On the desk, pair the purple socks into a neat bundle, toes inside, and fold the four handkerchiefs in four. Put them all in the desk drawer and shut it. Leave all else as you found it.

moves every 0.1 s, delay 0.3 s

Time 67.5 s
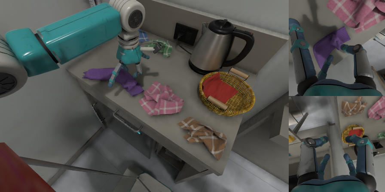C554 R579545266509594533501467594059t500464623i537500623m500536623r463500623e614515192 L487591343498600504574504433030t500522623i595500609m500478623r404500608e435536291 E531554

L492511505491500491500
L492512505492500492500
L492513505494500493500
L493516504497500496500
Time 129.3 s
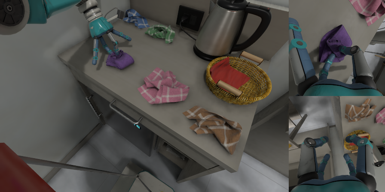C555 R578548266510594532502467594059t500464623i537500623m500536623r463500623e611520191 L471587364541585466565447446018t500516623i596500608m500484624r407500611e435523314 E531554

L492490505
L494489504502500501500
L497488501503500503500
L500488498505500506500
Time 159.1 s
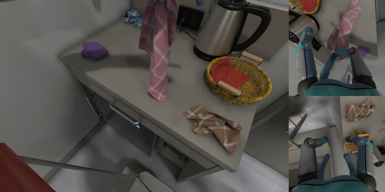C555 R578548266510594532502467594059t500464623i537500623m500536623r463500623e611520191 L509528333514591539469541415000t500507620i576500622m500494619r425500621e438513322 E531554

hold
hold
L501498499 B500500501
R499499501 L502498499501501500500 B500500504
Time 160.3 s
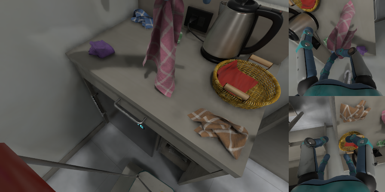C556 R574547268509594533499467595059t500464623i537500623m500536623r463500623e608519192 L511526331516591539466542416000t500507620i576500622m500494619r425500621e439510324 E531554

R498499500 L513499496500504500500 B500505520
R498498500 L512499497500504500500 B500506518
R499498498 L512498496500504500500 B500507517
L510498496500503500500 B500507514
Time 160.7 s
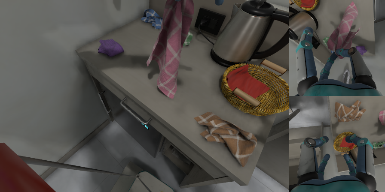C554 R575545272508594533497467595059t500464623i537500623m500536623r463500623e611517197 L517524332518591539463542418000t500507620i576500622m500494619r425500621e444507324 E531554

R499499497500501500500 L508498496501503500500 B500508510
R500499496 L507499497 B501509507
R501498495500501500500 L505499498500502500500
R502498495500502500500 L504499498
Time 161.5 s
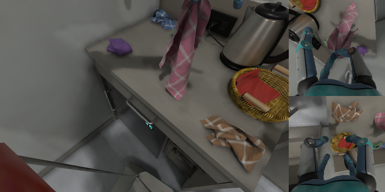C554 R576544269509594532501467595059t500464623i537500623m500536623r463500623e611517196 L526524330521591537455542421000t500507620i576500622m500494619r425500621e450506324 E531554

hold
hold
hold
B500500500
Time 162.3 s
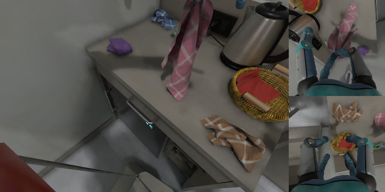C554 R576545268509594532501468595059t500464623i537500623m500536623r463500623e611517195 L526524330521590537455543421000t500507620i576500622m500494619r425500621e450506323 E531554

E433453
E455469
hold
hold
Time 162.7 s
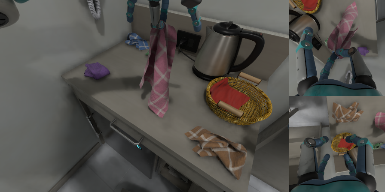C548 R569552280503594533484468593059t500464623i537500623m500536623r463500623e616524213 L509531331515590540470543415000t500507620i576500622m500494619r425500621e435513312 E519546

hold
hold
hold
hold
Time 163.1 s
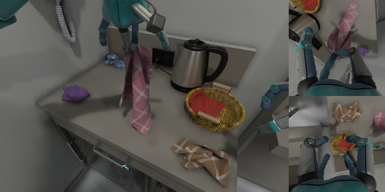C541 R561551289498594533471468590059t500464623i537500623m500536623r463500623e617524230 L494530331509590542483543411000t500507620i576500622m500494619r425500621e424512302 E513541

hold
hold
Rt500498500i502500501m500502500r498500501
Rt500490502i512500502m500510502r488500502
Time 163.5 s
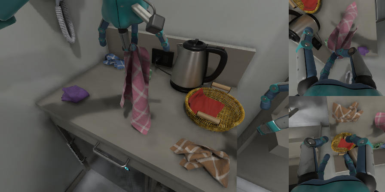C541 R561551289498594533470468590059t500464623i537500623m500536623r463500623e617524231 L494530331508590542483543411000t500507620i576500622m500494619r425500621e424512301 E513541

Rt500479503i538500498m500522503r464500499
Rt500470501i549500490m500530501r451500490
Rt500473498i545500485m500527498r458500487
Ri523500489r475500488
Ri510500493m500508498r488500492
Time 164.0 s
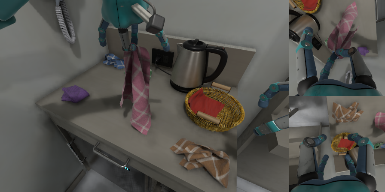C541 R561551289498594533470468590078t500454626i550500625m500545625r451500625e617524231 L494530331508590542483543411000t500507620i576500622m500494619r425500621e424512301 E513541

Ri506500495r494500495
Rr495500497
R499499500500500501500t500508500m500493500r496500497 L500498499500501500500
R497500501500501504500t500512500m500488500 L500498499501502501500e496495503
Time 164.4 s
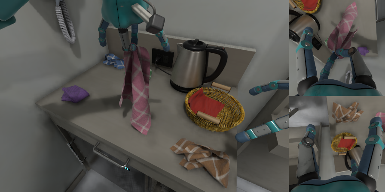C541 R561551289498594533470468590126t500428624i591500613m500571624r409500613e617524231 L494530331508590542483543411000t500507620i576500622m500494619r425500621e424512301 E513541

R495501501500502507500 L500497499501504501500e494491505
R493502502500503509500t500509499m500490499 L499496498502506501500
R491502503500504511500t500506499m500490499 L499496498502508501500e491489506
R490503504499504512500t500506500m500489500 L499496498502508502500e489483509
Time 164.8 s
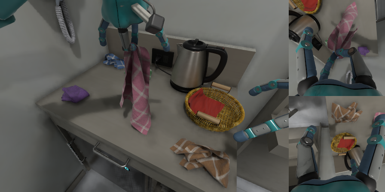C541 R560551290496594533472467590119t500434624i596500609m500566624r404500609e617524230 L494530331509590542481543412000t500507620i576500622m500494619r425500621e424511302 E513541

R490503504499504513500t500506500m500488500 L499496498502509502500e491484507
R490503504500504513500t500507500m500488500 L500496498502509502500e493490504
R489504504500504513500t500507500m500488500 L499496498502509502500
R489504504500504514500t500507500m500488500 L499496498502509502500
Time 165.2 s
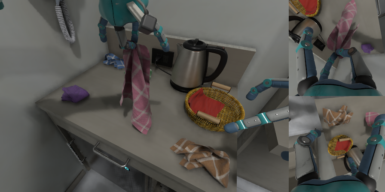C541 R556552291483593533482464592096t500444623i596500609m500553623r404500608e616527227 L494529331511589544471545416000t500507620i576500622m500494619r425500621e420506305 E513541

R489504504499504514500t500508500m500488500 L499495499502509502500
R490503504499504513500t500508500m500488500 L500495498502509502500
R489503504500504513500t500510500m500495500 L500495498502509502500
R489504504500504513500t500512500m500495500 L499496498503509502500
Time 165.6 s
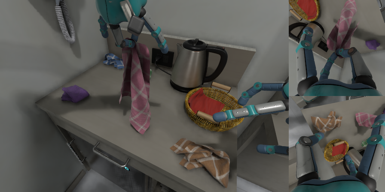C541 R551554293466588534496463593075t500452623i596500609m500540623r404500608e613531222 L494527331515588545458547422000t500507620i576500622m500494619r425500621e417502306 E513541

R489504504500504514500t500512500m500496500 L499496498503509502500
R490504504500505514500t500503499m500495499 L499496498502509502500
R489504503499504513500t500511496i497500502m500481493r503500503 L499495498502509502500
R489503504499504513500t500503499i501500500m500497499r499500500 L499495498502509502500
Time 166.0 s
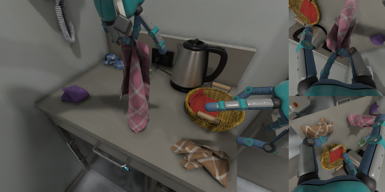C541 R546556296451580536509464593054t500463623i596500609m500530623r404500608e609535218 L494526330518587546446548430000t500507620i576500622m500494619r425500621e415500306 E513541

R489504504500504514500t500511497i498500502m500488495r503500502 L500496499502509502500
R489504504500504513500t500499502i502500498m500509503r499500499 L500496498502508502500
R489504504499504513500i501500499m500508503r498500498 L499495498502509502500
R489504504500504513500r497500497 L499495498503509502500
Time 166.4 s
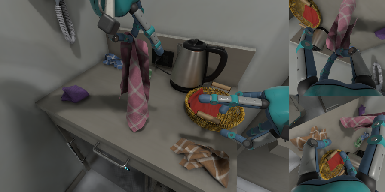C541 R541558298438569538523469592031t500474621i594500610m500518620r404500609e605538214 L494524330522586546436548440000t500507620i576500622m500494619r425500621e412498307 E513541

R489504503500505514500r497500497 L500496499503509502500
R489504503499505514500r497500497 L500496498502509502500
R489504504499504513500 L499495498502509502500
R489504504500504513500 L499495498502509502500
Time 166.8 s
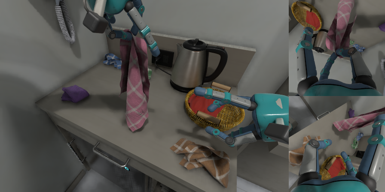C541 R536560300428555542534475591038t500474623i596500609m500525623r406500611e599542210 L493523329525585546427548451000t500507620i576500622m500494619r425500621e410496307 E513541

R489504504500504513500 L499496499502509502500
R489504504500504514500 L499496499502508502500
R489503504500504513500 L499496498502508501500
R490503503499504512500 L500496498502508501500
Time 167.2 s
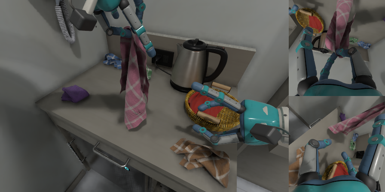C541 R531562302421540547545485588040t500473623i596500609m500527623r406500611e593545207 L493522329529585545419547464000t500507620i576500622m500494619r425500621e408494307 E513541

R491503502499503510500 L500496499502507501500
R493502502500502508500 L500496499502505502500
R496501501500502505500 L500497499501504501500
R498500500
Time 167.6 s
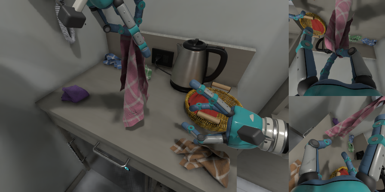C541 R526564304418524552552495585040t500473623i596500609m500527623r406500611e585547205 L493520328532584543414546476000t500507620i576500622m500494619r425500621e406493307 E513541

hold
hold
hold
hold
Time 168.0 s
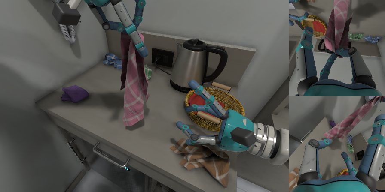C541 R524565305418518554555500584040t500473623i596500609m500527623r406500611e581548205 L493520328534584543412545482000t500507620i576500622m500494619r425500621e405492307 E513541

hold
hold
hold
hold
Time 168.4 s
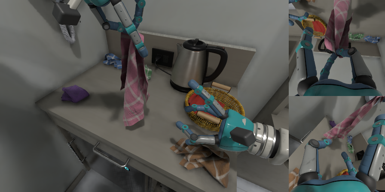C541 R524565305418518554555500584040t500473623i596500609m500527623r406500611e581548205 L493520328534584543413545481000t500507620i576500622m500494619r425500621e405492307 E513541

R499499501501501501500t500505500m500495500r498500498 L500499499500498500500
R497500503501501502500 L500499499500496500500
R495501505501501502500t500505500m500495500 L500498499501495500500
R495501507502502503500t500505500m500495500r497500497 L500498499501493500500
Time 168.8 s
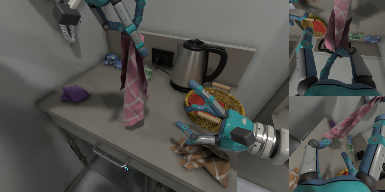C541 R524565305418518554555500584040t500473623i596500609m500527623r406500611e582548205 L493520328534584543413545481000t500507620i576500622m500494619r425500621e405492307 E513541

R494501508503503503500t500507497i499500501m500490496r498500498 L500499499500491500500
R493502508503503503500t500502500i501500500m500497500r497500497 L500499499500491500500
R493502508503502503500t500506497i499500501m500491496r498500498 L500499499500491500500
R493502509503502503500t500497501i501500500m500503501r496500497 L500499499500491500500
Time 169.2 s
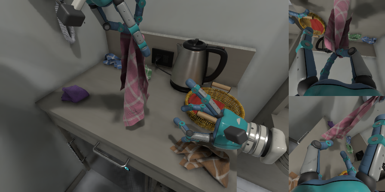C541 R522565307418514556557500582029t500479623i596500609m500522623r407500611e578548206 L493520328530584546414545475000t500507620i576500622m500494619r425500621e407492308 E513541

R493502509503503504500t500498501m500503501r498500498 L500499500500491500500
R493502509502503504500 L500499500500490500500
R493502509502503503500i501500499r497500497 L500499499500491501500
R494502509503503503500r497500497 L501498499500491501500
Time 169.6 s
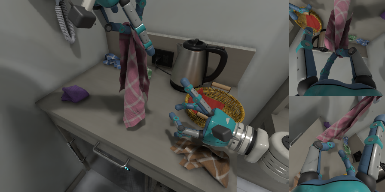C541 R519567311420507560560499580017t500484621i595500610m500514621r408500612e573549209 L493520328524584549419545463000t500507620i576500622m500494619r425500621e411493308 E513541

R494502508503502503500 L501498499500491500500e510499502
R493501508503502503500 L500499499500491500500e507492504
R493501509503503504500 L500499499500490500500e506486506
R493502509502503504500 L500499499500491500500e507486505
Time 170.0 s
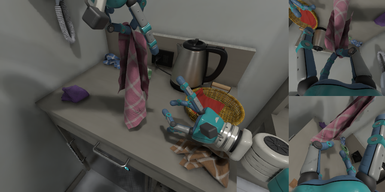C541 R516568316423500563563500577025t500481623i596500608m500519623r408500612e566549212 L493520328516584552425544452000t500507620i576500622m500494619r425500621e415494309 E513541

R494502508502503503500 L500498499500492500500e507489504
R494501507502502502500 L500499499500492500500e507493503
R495501505502502502500 L500499499500494500500e505492503
R496500503 L500499499500496500500
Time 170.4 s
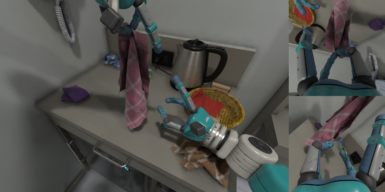C541 R513569320425494566566500575025t500481623i596500608m500519623r408500613e560548216 L493520328509584554432545441000t500507620i576500622m500494619r425500621e419489311 E513541

L500498500
L500499499500499500500
R500499500
hold
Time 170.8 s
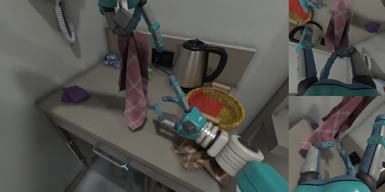C541 R511570322427490568568500573025t500481623i596500608m500519623r409500613e557547220 L493520328503584555438545435000t500507620i576500622m500494619r425500621e421486312 E513541

R500498500501500501500
hold
R500499499500500500500
hold
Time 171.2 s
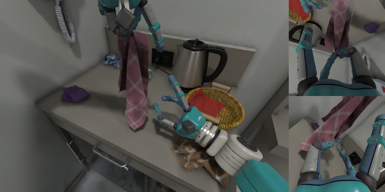C541 R511570323427490568568500573025t500481623i596500608m500519623r409500613e557547220 L493520328503584555439545435000t500507620i576500622m500494619r425500621e421486312 E513541

hold
hold
hold
hold
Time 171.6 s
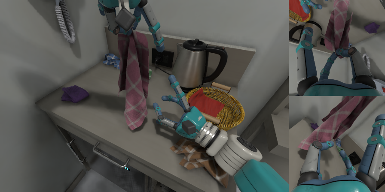C541 R511570323427489568568500573025t500481623i596500608m500519623r409500613e557547220 L493520328503584555439545435000t500507620i576500622m500494619r425500621e421486312 E513541

Re510501501
R500498500e517501502
Re517501502
R499498500e514500503
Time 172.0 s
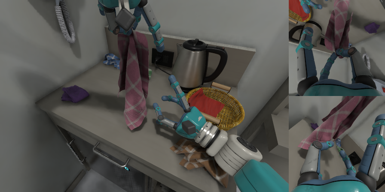C541 R511570323427489568568500573025t500481623i596500608m500519623r409500613e557547220 L493520328503584555439545435000t500507620i576500622m500494619r425500621e421486312 E513541

R498498500e507499503
R496498501e500499503
R494498503
R493497505
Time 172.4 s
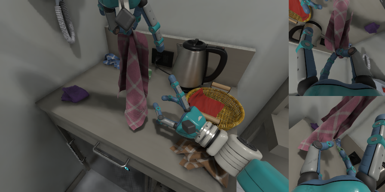C541 R511570323427489568568500573025t500481623i596500608m500519623r409500613e564547221 L493520328503584555439545435000t500507620i576500622m500494619r425500621e421486312 E513541

R493497505
R492497505
R492497506 L500498499
R492497506
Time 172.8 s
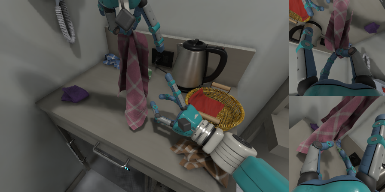C541 R509570324427489568568500573025t500481623i596500608m500519623r409500613e563547223 L493520328503584555439545435000t500507620i576500622m500494619r425500621e421486312 E513541

R492498506
R492497505
R492497505
R493497504
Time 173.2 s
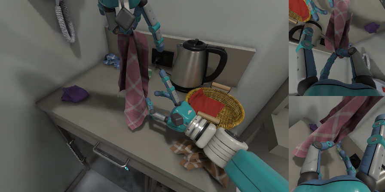C541 R506569327427489568568500573025t500481623i596500608m500519623r409500613e560546226 L493520328503584555439545435000t500507620i576500622m500494619r425500621e421486312 E513541

R494498503
R496499502
R498498501
hold
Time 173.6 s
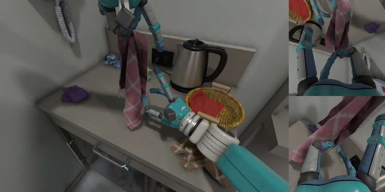C541 R502568329427489568568500573025t500481623i596500608m500519623r409500613e558544229 L493520328503584555439545435000t500507620i576500622m500494619r425500621e421486312 E513541

hold
hold
hold
hold
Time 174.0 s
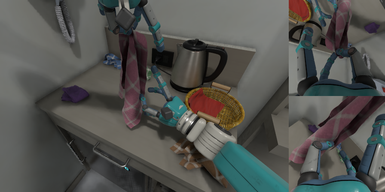C541 R501568330427489568568500573025t500481623i596500608m500519623r409500613e557544230 L493520328503584555439545435000t500507620i576500622m500494619r425500621e421486312 E513541

hold
R499498500
R498497500
R498497500500501499500
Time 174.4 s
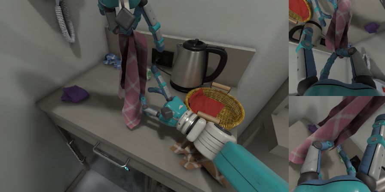C541 R501568330427489568568500573025t500481623i596500608m500519623r409500613e557544230 L493520328503584555439545435000t500507620i576500622m500494619r425500621e421486312 E513541

R498497500e504500500
R497497500500500500500e505500502
Re504500503
R499498500
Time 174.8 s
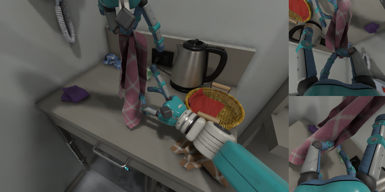C541 R500568331428490568569500573025t500481623i596500608m500519623r409500613e557544230 L493520328503584555439545435000t500507620i576500622m500494619r425500621e421486312 E513541

hold
hold
hold
Rt500505500m500496500r495500496
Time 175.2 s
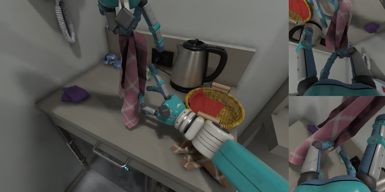C541 R500568331428490568569500573025t500481623i596500608m500519623r409500613e559544231 L493520328503584555439545435000t500507620i576500622m500494619r425500621e421486312 E513541

hold
Rt500505500
Rt500505500m500496500
Rt500505500m500496500
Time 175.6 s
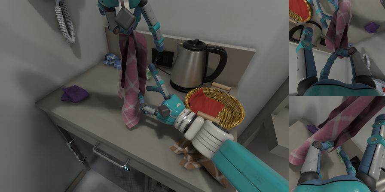C541 R500567331428490568569500573024t500482623i596500608m500518623r408500612e559544231 L493520328503584555439545435000t500507620i576500622m500494619r425500621e421486312 E513541

Rt500505500m500496500
Rt500505500m500496500
Rt500505500m500496500
Rt500505500m500496500
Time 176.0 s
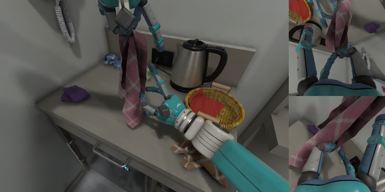C541 R500567331428490568569500573012t500489623i596500608m500514623r404500609e559544231 L493520328503584555439545435000t500507620i576500622m500494619r425500621e421486312 E513541

Rt500505500m500495500
Rt500505500m500495500
Rt500505500m500495500
Rt500506499m500492501
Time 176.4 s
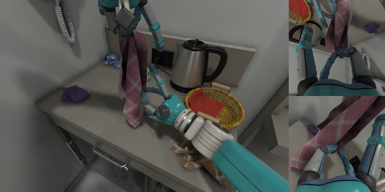C541 R500567331428490568569500573002t500494623i596500608m500510623r404500609e559544231 L493520328503584555439545435000t500507620i576500622m500494619r425500621e421486312 E513541

Rm500491500
Rm500489499
Rt500512493i498500502m500482490r501500501
Rt500519488i495500504m500473482r504500503
